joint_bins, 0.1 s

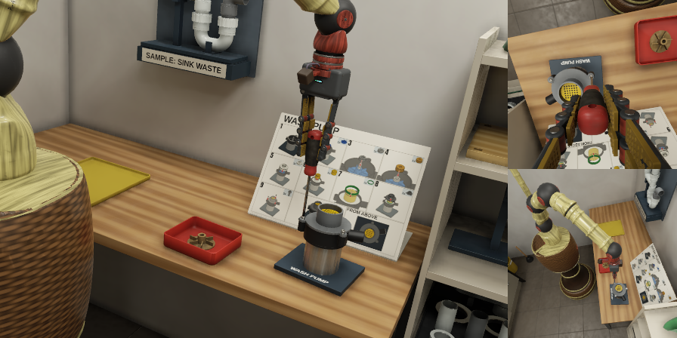R joints 46 20 30 75 0 55 -34, 472 -463 296, -1 1 -100, 22 98 0, 30. Torso joints 309. Base. Camera -635 -738 666, 88 32 -36, 38 -92 11

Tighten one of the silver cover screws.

128 128 128 128 127 128 174 41 128 128 128 128
